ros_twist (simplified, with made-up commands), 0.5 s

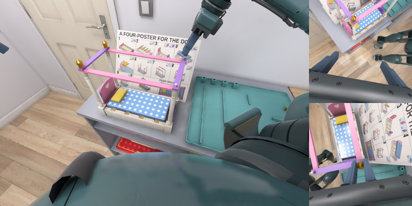R 415 -316 299, 25 25 -93, 72 -70 1, 17. L 487 179 353, -3 -44 -90, -100 7 0, 110. Base. Head -27 49. Camera 99 -35 495, 58 -29 -76, -45 -89 0

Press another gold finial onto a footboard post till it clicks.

right_twist: {linear: {x: -0.001, y: 0.007, z: -0.006}, angular: {x: 0.01, y: -0.01, z: 0.00}}
right_gripper: {position: 0.000}
left_twist: {linear: {x: 0.000, y: 0.000, z: 0.000}, angular: {x: 0.00, y: 0.00, z: 0.00}}
left_gripper: {position: 0.110}
cmd_vel: {linear: {x: 0.000, y: 0.000}, angular: {z: 0.000}}
head: {pan: 0.00, tilt: 0.00}
